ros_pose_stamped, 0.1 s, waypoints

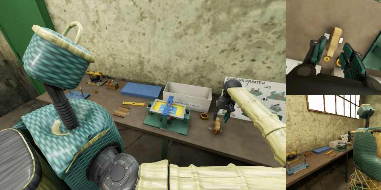R 761 -379 121, -1 0 -100, -31 95 0, 48. Base. Camera -30 -415 762, 61 54 -57, 64 -77 -4
pose: {position: {x: 0.7608, y: -0.3792, z: 0.1210}, orientation: {x: 0.157, y: -0.988, z: 0.001, w: 0.007}}
gripper: {position: 0.0477}
base: {forward: 0.0000, left: 0.0000, turn_left: 0.000}

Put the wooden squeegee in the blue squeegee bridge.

pose: {position: {x: 0.7608, y: -0.3786, z: 0.1056}, orientation: {x: 0.157, y: -0.988, z: 0.001, w: 0.007}}
base: {forward: 0.0003, left: 0.0000, turn_left: 0.001}
